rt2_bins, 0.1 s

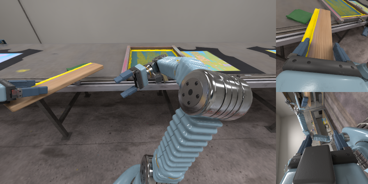R 328 -281 99, 22 95 -24, -5 -23 -97, 76. L 562 -45 114, 22 -87 -45, -97 -25 0, 82. Camera 31 -64 362, 53 -58 -62, -73 -68 0

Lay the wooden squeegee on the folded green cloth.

0 128 128 128 128 128 127 49 142 114 127 128 127 138 61
